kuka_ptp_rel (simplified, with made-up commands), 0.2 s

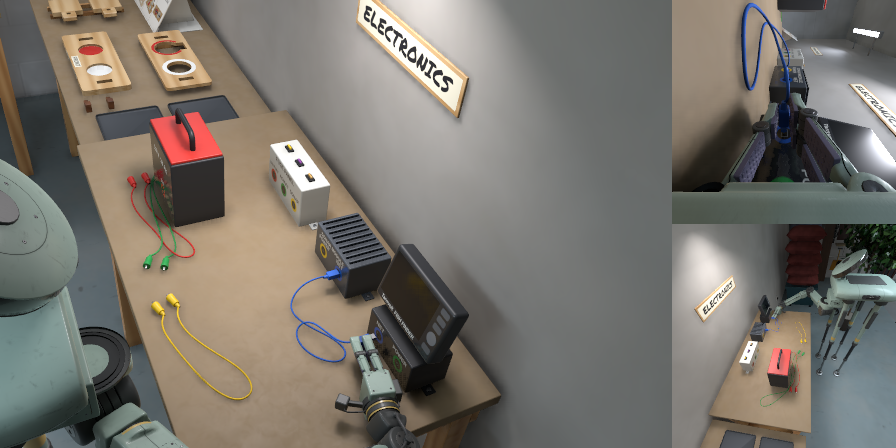R joints 72 94 -111 97 15 55 155, 747 11 44, 23 97 -3, 0 3 100, 13. Torso joints 591. Base. Camera 210 -703 1146, 39 64 -66, 89 -44 10

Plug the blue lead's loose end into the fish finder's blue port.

PTP_REL {A1 -1.14, A2 -0.23, A3 0.05, A4 -1.73, A5 0.02, A6 0.54, A7 0.31}
GRIP(0.0)
